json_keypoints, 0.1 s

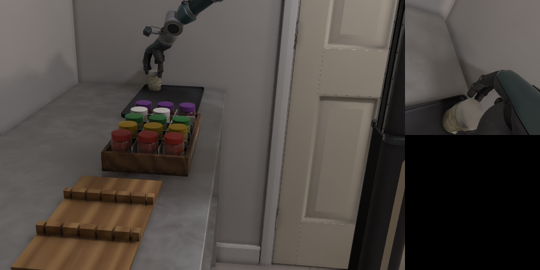R 610 -587 74, 0 0 -100, 70 -71 0, 55, tips 15 12 124, 24 81 126, 7 82 125, -10 40 66, -21 39 60. Base. Camera 316 1021 446, 6 -93 -36, -100 -8 3
{"arm": {"points": [609.4, -587.0, 194.3, 583.2, -560.9, 74.1, 635.9, -614.0, 74.4], "thumb": [15.3, 11.8, 124.4], "index": [24.0, 81.5, 125.5], "middle": [6.6, 81.7, 125.2], "ring": [-9.7, 40.3, 66.1], "little": [-21.0, 39.1, 59.7]}, "base": [0.0, 0.0, 0.000]}

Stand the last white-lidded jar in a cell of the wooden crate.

{"arm": {"points": [608.2, -586.3, 196.1, 582.2, -560.4, 76.0, 634.7, -613.3, 76.3], "thumb": [15.4, 11.8, 124.4], "index": [24.0, 81.7, 125.5], "middle": [6.5, 81.1, 125.1], "ring": [-9.8, 40.4, 66.3], "little": [-20.7, 39.2, 59.7]}, "base": [0.0, 0.1, 0.000]}
